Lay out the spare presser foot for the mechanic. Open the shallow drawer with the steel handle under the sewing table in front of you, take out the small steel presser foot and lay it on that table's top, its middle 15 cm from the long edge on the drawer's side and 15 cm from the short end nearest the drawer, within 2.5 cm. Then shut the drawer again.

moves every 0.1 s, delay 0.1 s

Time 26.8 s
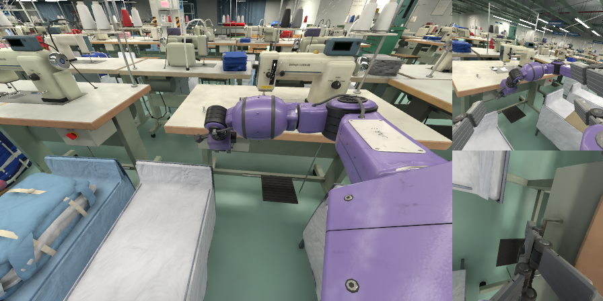C538 R496613397506587549510451586000e572546340 L420526290577507563560461430128e394593212

hold
R502497509
hold
hold
R501497505
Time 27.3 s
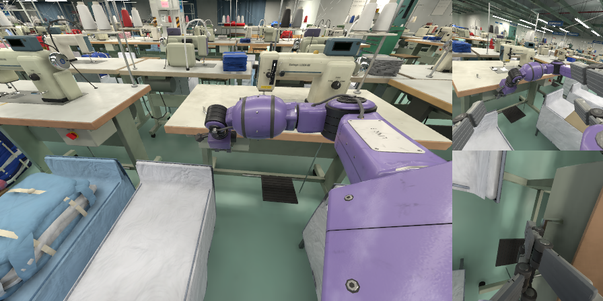C538 R496613397506587549510451587000e571546340 L420526290577507563560461430128e394593212

R501496499
R499493488
R498490477501500500540
R497488471500500500540
R496486469500500500540
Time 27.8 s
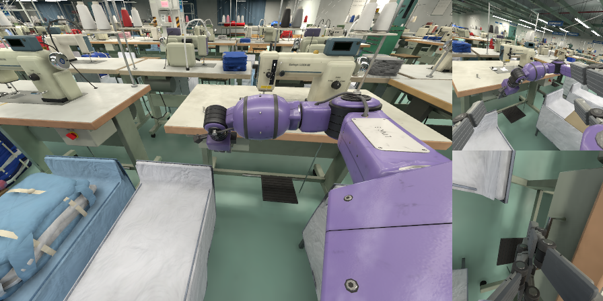C538 R496609390506586550510450586000e573545339 L420526290577507563560461430128e394593212

R496480470500500500540
R497476472499500500540
R497477476499500500540
R497480479499500500532
R498485485
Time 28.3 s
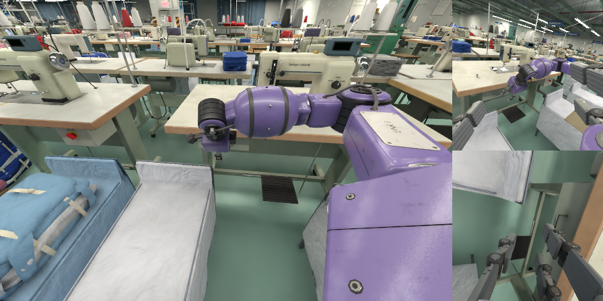C538 R494597374505586550511450586050e574540339 L420526290577507563560461430128e394593212

R499492491
R500497496
hold
hold
hold
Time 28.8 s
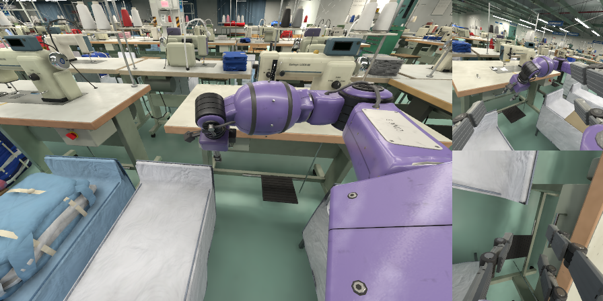C538 R494595372506587549511450586050e574539339 L420526290577507563560461430128e394593212

hold
hold
hold
hold
hold
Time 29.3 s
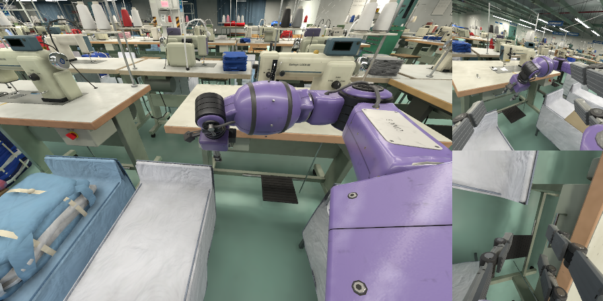C538 R493595372506587549511450586050e574539339 L420526290577507563560461430128e394593212

done
